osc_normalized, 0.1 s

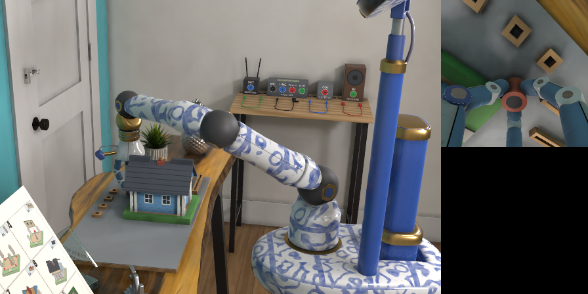R 588 -106 41, 0 0 -100, 6 -100 0, 18, tips 0 -16 145, 14 9 145, -16 9 145. Base. Camera 316 1500 753, 1 -94 -34, -100 -2 3

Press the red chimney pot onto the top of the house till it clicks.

[0.001, -0.001, 0.115, 0.000, 0.000, 0.000, 0.95, 0.000, 0.000, 0.000, 0.000, 0.000, 0.000, -0.006, 0.000, 0.006, 0.000, 0.000, 0.000]
